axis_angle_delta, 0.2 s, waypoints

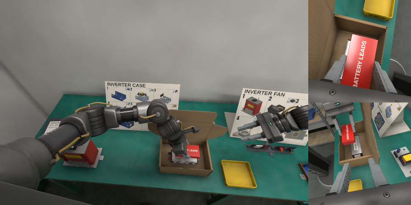R 512 -289 250, -9 76 -65, 99 12 0, 38. L 442 -75 147, 6 -47 -88, -99 -12 0, 54. Base. Camera 127 17 812, 65 13 -75, 20 -98 0

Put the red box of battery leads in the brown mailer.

right position: 0.0 -0.1 0.0; rotation: 0.97 0.24 -0.02 0.1
left position: 0.9 0.2 -3.4; rotation: 0.05 -0.01 1.00 0.5; gripper: 4.4
base: 0.0 0.0 0.0
